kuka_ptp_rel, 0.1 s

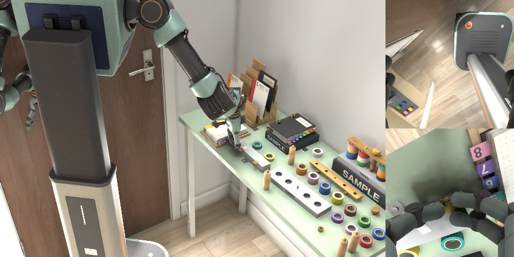R joints -24 37 89 32 -61 -17, 287 -474 29, 7 -9 -99, 94 33 4, 5, tips 0 -14 130, 12 9 131, -12 7 130. L joints -53 1 136 0 -83 90, 139 242 138, -1 1 -100, -2 -100 -1, 126, tips 0 75 145, 12 -74 147, -12 -74 147. Torso joints 911. Base. Camera -1242 -590 1206, 80 15 -58, 17 -98 -2

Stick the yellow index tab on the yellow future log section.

R: PTP_REL {A1 -0.10, A2 0.11, A3 0.14, A4 0.06, A5 -0.03, A6 0.09}
R: GRIP(0.3)
R: SET_thumb({thumb_x 0.0, thumb_y 1.4, thumb_z -1.0})
